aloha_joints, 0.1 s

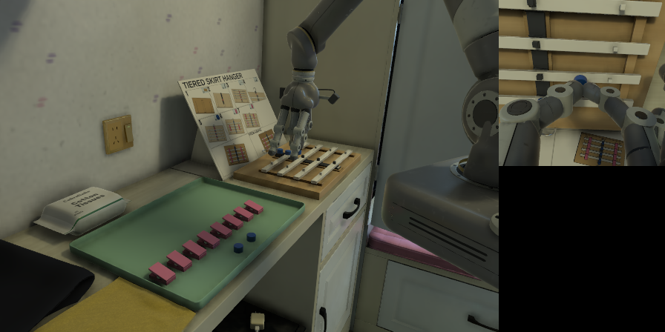R joints 14 32 15 102 -25 56 -128, 609 -23 102, 0 0 -100, -48 88 0, 0, tips 0 -10 176, 30 95 176, 0 10 178, -30 103 174. Torso joints 756. Base. Camera -228 649 418, 80 -49 -34, -51 -86 2
[0.247, 0.551, 0.258, 1.772, -0.436, 0.981, -2.236, 0.00, 0.000, -0.010, 0.176, 0.030, 0.095, 0.176, 0.000, 0.010, 0.178, -0.030, 0.103, 0.174, 0.756, 0.000, 0.000, 0.000]

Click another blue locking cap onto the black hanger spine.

[0.285, 0.613, 0.247, 1.675, -0.454, 1.016, -2.302, 0.00, 0.000, -0.003, 0.173, 0.030, 0.094, 0.176, 0.000, -0.003, 0.173, -0.030, 0.108, 0.170, 0.756, 0.000, 0.000, 0.000]
